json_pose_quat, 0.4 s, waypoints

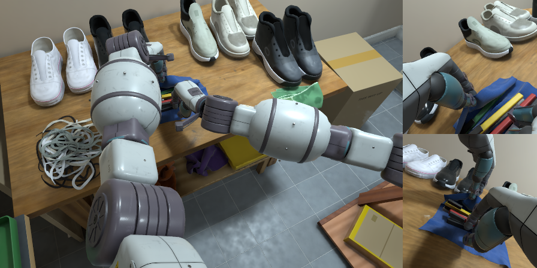R 850 28 795, 34 13 -93, 94 -12 32, 9, tips 21 43 153, 30 73 155, 6 73 154. L 976 39 838, 0 -15 -99, -91 41 -6, 0, tips 21 -52 155, 30 -68 155, 6 -62 155. Base. Camera 310 221 1495, 50 -25 -83, -43 -90 1
{"right": {"position": [0.850, 0.028, 0.795], "rotation": [0.066, 0.727, 0.662, 0.172], "gripper": 0.009, "thumb": [0.021, 0.043, 0.153], "index": [0.030, 0.073, 0.155], "middle": [0.006, 0.073, 0.154]}, "left": {"position": [0.976, 0.039, 0.838], "rotation": [0.042, 0.539, -0.839, 0.065], "gripper": 0.000, "thumb": [0.021, -0.052, 0.155], "index": [0.030, -0.068, 0.155], "middle": [0.006, -0.062, 0.155]}, "base": [0.000, 0.000, 0.000]}

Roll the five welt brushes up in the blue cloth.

{"right": {"position": [0.850, 0.029, 0.795], "gripper": 0.010, "thumb": [0.021, 0.042, 0.154], "middle": [0.006, 0.073, 0.155]}, "left": {"position": [0.976, 0.039, 0.837], "thumb": [0.023, -0.071, 0.148], "index": [0.029, -0.055, 0.150], "middle": [0.007, -0.056, 0.152]}}
